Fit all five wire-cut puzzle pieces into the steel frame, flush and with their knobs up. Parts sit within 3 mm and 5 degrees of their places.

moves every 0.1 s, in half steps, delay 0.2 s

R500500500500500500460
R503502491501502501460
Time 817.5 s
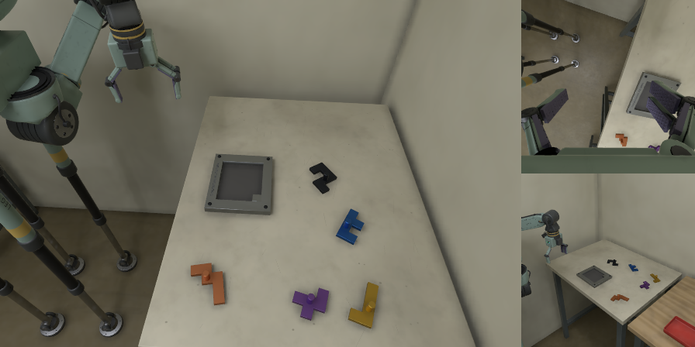C547 R434611410502600504598497522120e390581481

R506504479504504501460
R514510453509510503460
R522516427513518501460e590478448
R530522404517522502460e611470423
R535526393520524502460e612464402
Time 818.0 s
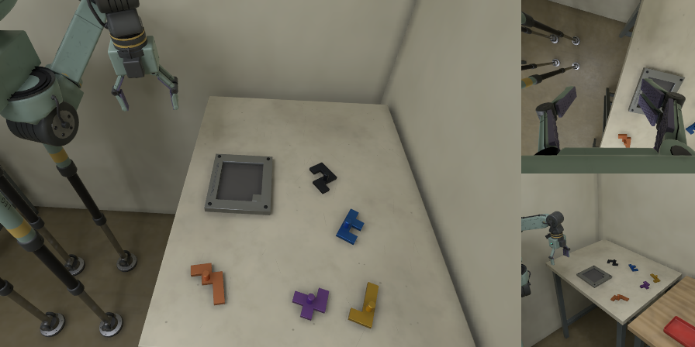C547 R437613404501600508599498516096e395578477

R534530392518526501460e614478391
R535532390518526498460e618500383
R536536389518526498467e621524372
R536540386520526497500e604528364
R535540387520526497500e572516362
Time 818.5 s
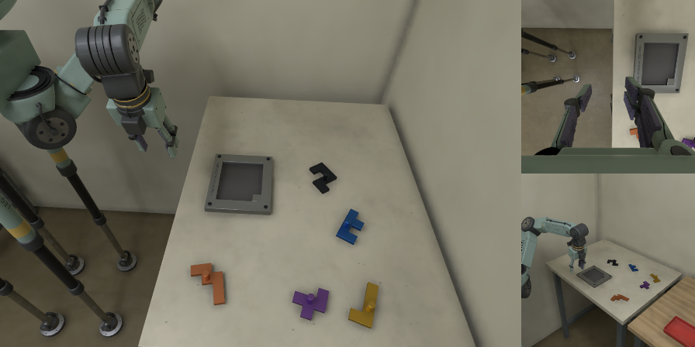C547 R446620375503597526600499493050e425572451

R535540387520526497500e550508360
R536538389518526495500e536512363
R538536387518528492500e526520362
R538534387517528491500e516524364
R538532387517526491500e500520366
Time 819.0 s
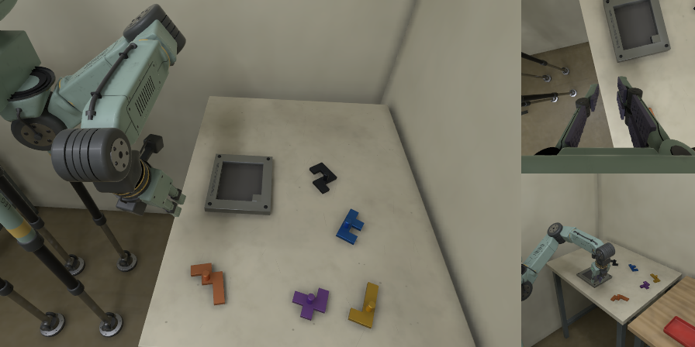C547 R455630345513590542595500470030e444577414

R535528393517526491500e485514373
R532526399515526490500e475514383
R527518419511520491500e476514409
R518512449505514494500e484512444
R512506473503508497500e491506472
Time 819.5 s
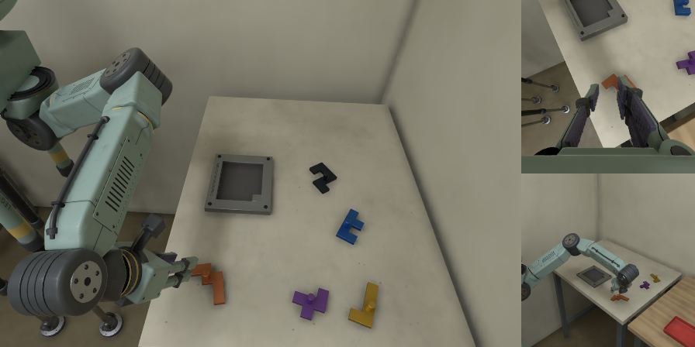C547 R464638317530581551586501450030e443582378

hold
hold
R501502501
hold
hold
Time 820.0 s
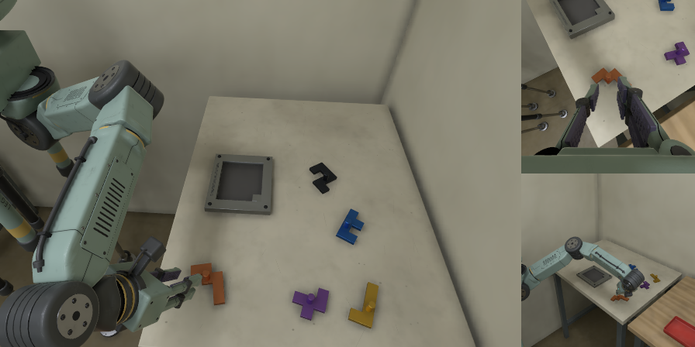C547 R466639312533579552584500446030e441584370

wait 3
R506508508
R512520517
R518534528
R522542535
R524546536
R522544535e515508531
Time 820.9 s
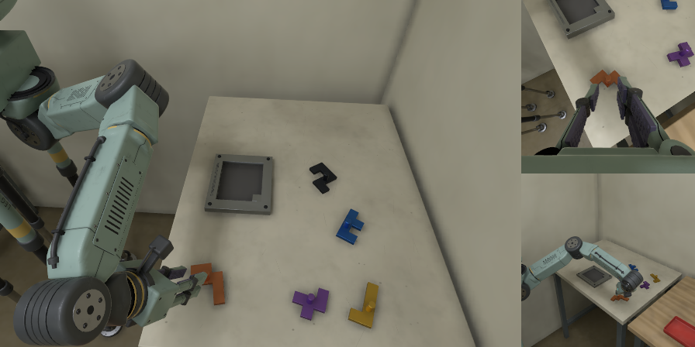C547 R468643315533579552584500446030e443585373

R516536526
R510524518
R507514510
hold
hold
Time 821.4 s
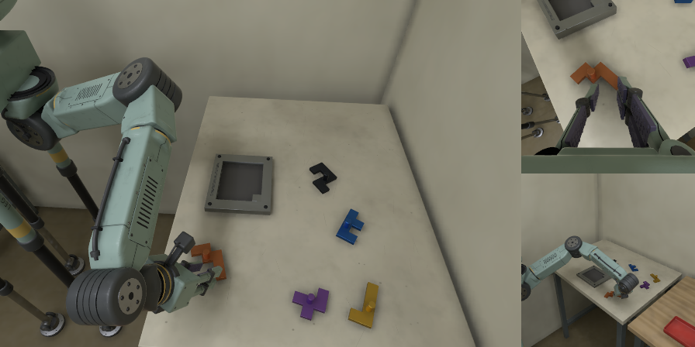C547 R473653323533579552584500446030e447588380

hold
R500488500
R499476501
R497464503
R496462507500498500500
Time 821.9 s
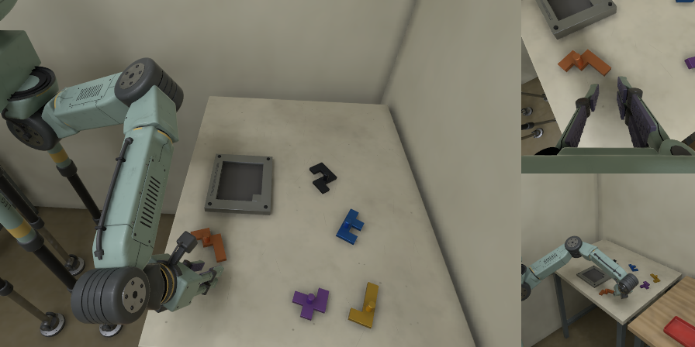C547 R473653324533579552584500446030e447588381

R488472522500494500500e492476517
R480486536501490499500
R478494535501488499500
R484498526500490500500
R492500514
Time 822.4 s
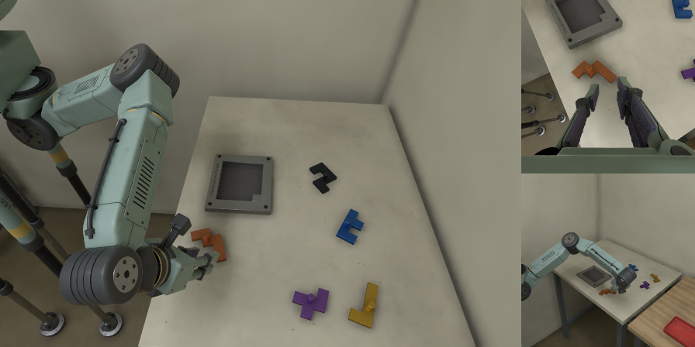C547 R471645328532579553586500449030e446583385

hold
hold
hold
hold
hold
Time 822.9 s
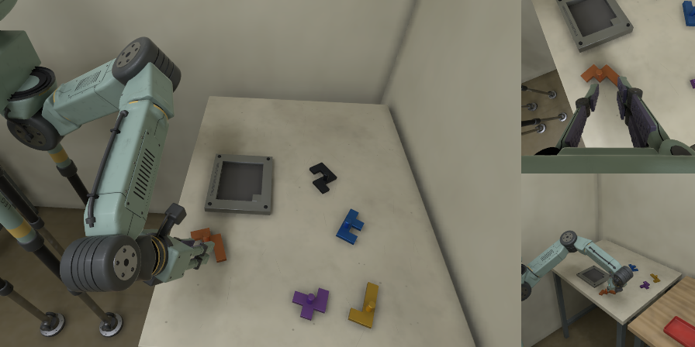C547 R469645332530579554588499453030e446582387

hold
R497500511500498500500
R496502524500494500500
R498508540500492500500
R501518548501492501500e503494538
R507528545
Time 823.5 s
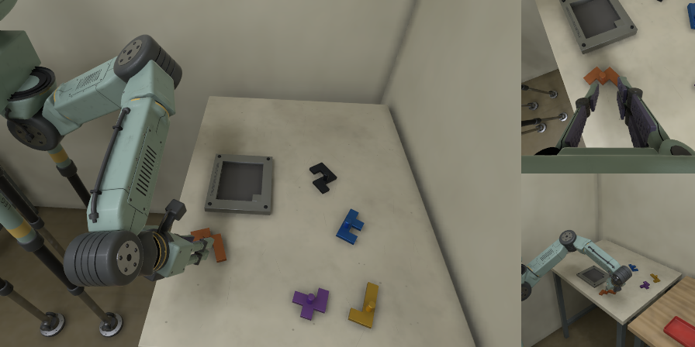C547 R468646335528579555589499455030e446582389

R511532535
R511530524
R509524520
hold
hold
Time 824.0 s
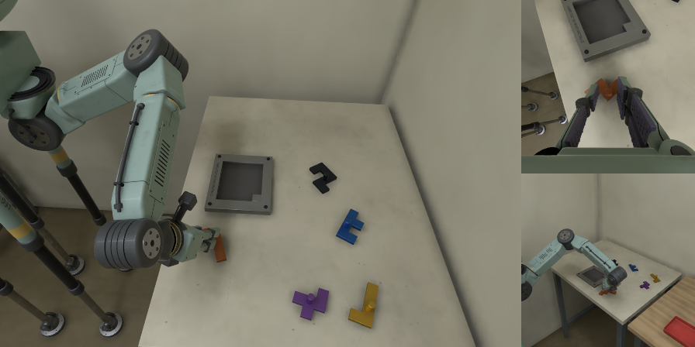C547 R470653345526578556591500457030e448583397

hold
R500500500
R500500500499500501470
hold
hold
hold
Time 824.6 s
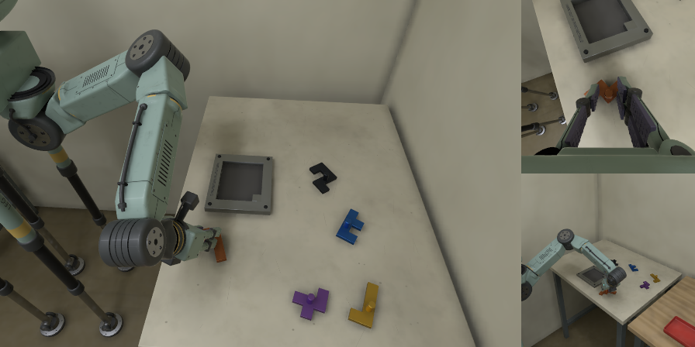C547 R470654345526579556590501457027e448583398

hold
hold
hold
hold
hold
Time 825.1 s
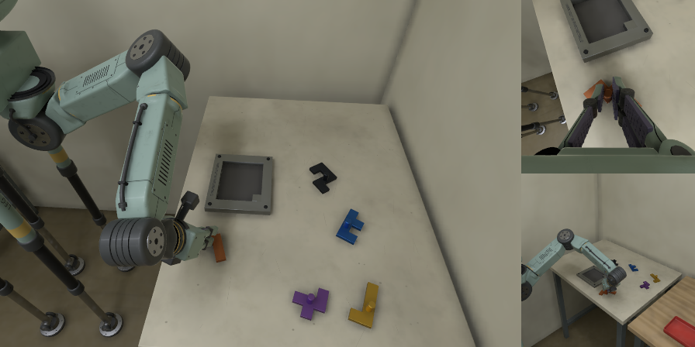C547 R470654345526579556590501457014e448583399

hold
R500484500
R501464501500502500500
R506446508500510497500
R509442517501522499500e493484537
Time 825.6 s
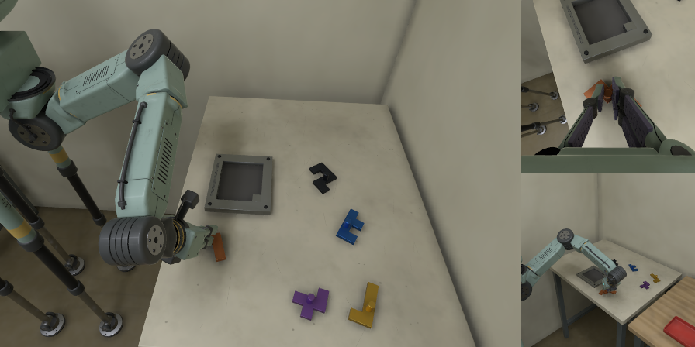C547 R471652345526579556590501457013e448583399

R515456528501538499500e497494561
R522478538500552500500e505514585
R527490545500562500500e499516600
R528496546501566501500e489514613
R527498545503566500500e489536619
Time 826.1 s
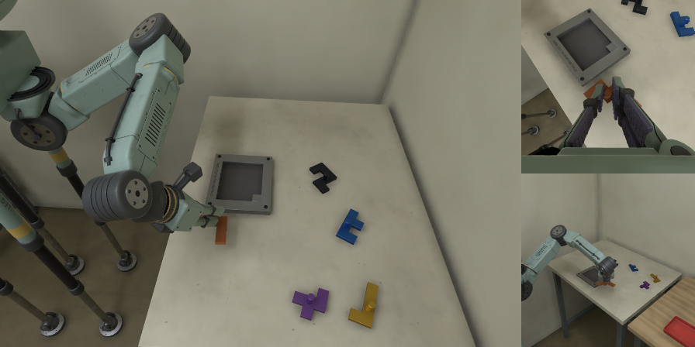C547 R475641352543579544572500430013e447581412

R525498546501566499500e482548624
R528500549500566500500e466546633
R527498547500568500500e449544633
R525498546500568500500e439554629
R525498546501568499500e433566621
